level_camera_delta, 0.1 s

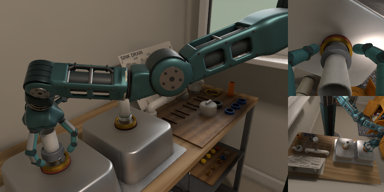R -267 390 497, -1 100 2, 68 3 -74, 74, tips 0 -46 152, 39 23 152, -39 23 152. Base. Camera 553, -2 43 90, 100 4 0

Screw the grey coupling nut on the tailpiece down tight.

R500497500499485499529t500484501i514508501m485508501 B500500500
